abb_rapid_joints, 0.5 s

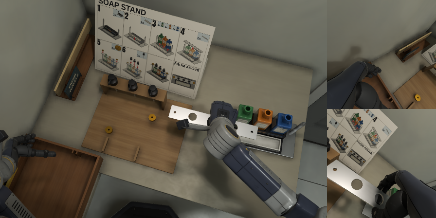R joints 61 60 -96 112 26 -78 62, 482 -208 177, 2 0 -100, 99 -15 2, 39, tips 15 19 124, 24 72 126, 7 73 126, -10 43 56, -22 42 51. L joints 39 -8 6 134 22 -98 44, 340 303 198, 36 -56 -75, -44 -81 39, 96, tips 15 12 123, 21 -106 124, 4 -106 125, -13 -107 122, -28 -104 102. Torso joints 670. Base. Camera 173 -94 1072, 35 5 -94, 11 -99 -1
T_ROB_R: MoveAbsJ [60.8,59.6,-95.8,112.2,26.4,-77.5,62.0], vmax, fine, tool0;
T_ROB_R: g_MoveTo 38.6;
T_ROB_R: Set_thumb [15.1,19.0,124.4];
T_ROB_R: Set_index [24.0,72.5,125.8];
T_ROB_R: Set_middle [6.7,72.6,125.6];
T_ROB_R: Set_ring [-10.0,43.1,55.7];
T_ROB_R: Set_little [-21.8,41.6,51.0];
T_ROB_L: MoveAbsJ [38.8,-7.8,5.6,133.9,22.0,-98.1,44.3], vmax, fine, tool0;
T_ROB_L: g_MoveTo 96.0;
T_ROB_L: Set_thumb [15.1,12.0,123.1];
T_ROB_L: Set_index [21.1,-105.7,124.2];
T_ROB_L: Set_middle [4.0,-106.2,125.3];
T_ROB_L: Set_ring [-12.5,-106.9,121.5];
T_ROB_L: Set_little [-28.1,-104.4,102.2];
Set_torso [669.8];
Set_base [0.0,0.0,0.0];

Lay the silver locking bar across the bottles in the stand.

T_ROB_R: MoveAbsJ [71.8,67.7,-89.9,102.5,43.0,-65.3,42.5], vmax, fine, tool0;
T_ROB_R: g_MoveTo 23.7;
T_ROB_R: Set_thumb [16.7,40.9,119.4];
T_ROB_R: Set_index [22.7,61.1,123.5];
T_ROB_R: Set_middle [6.2,62.4,122.5];
T_ROB_R: Set_ring [-10.2,43.4,55.4];
T_ROB_R: Set_little [-21.2,40.8,51.3];
T_ROB_L: MoveAbsJ [38.8,-7.9,5.6,133.8,21.9,-98.0,44.3], vmax, fine, tool0;
Set_base [0.0,0.1,0.0];
